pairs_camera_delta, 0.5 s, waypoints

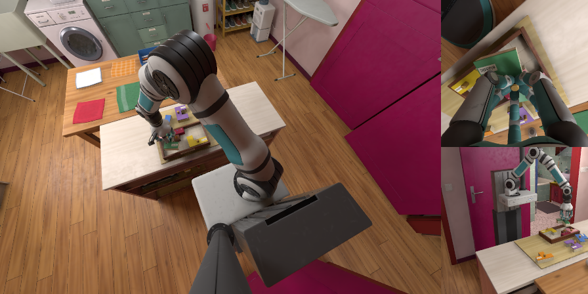R -302 -52 835, 0 43 90, -39 -83 40, 9, tips 0 -13 144, 12 -4 144, 7 10 144, -7 10 144, -12 -3 144. Base. Camera 869, 0 -43 -90

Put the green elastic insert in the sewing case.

position x=-39 y=+24 z=+16 rotation rx=+0.0 ry=-8.6 rz=-17.6 grip=+8 thumb thumb_x=+0 thumb_y=+23 thumb_z=-17 index index_x=-31 index_y=+11 index_z=-27 middle middle_x=-18 middle_y=-26 middle_z=-26 ring ring_x=+19 ring_y=-26 ring_z=-27 little little_x=+31 little_y=+8 little_z=-27 | base forward=+0 left=+0 turn_left=+0.0
